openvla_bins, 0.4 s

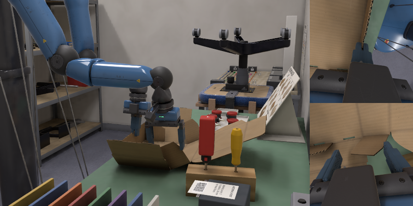R 38 135 1199, 9 94 33, 95 2 -30, 93. L -75 115 1416, -8 100 6, -95 -9 28, 3. Base. Camera 486, 0 -98 -22

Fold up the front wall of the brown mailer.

98 119 140 123 127 135 250 128 128 128 128 128 128 0 128 128 128
